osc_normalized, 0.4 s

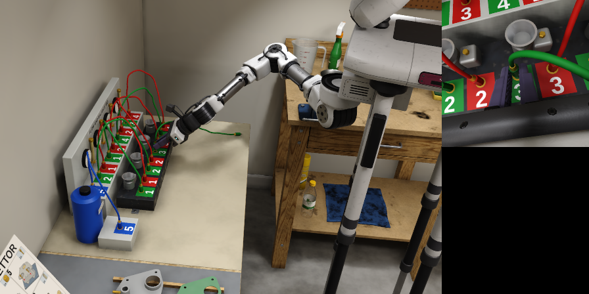R 844 86 78, 72 18 -67, 25 -97 1, 12. Base. Camera 166 1473 1087, 25 -80 -55, -94 -33 5

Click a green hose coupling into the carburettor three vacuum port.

[0.007, 0.003, -0.148, -0.004, 0.008, 0.002, 1.00, 0.000, 0.000, 0.000]
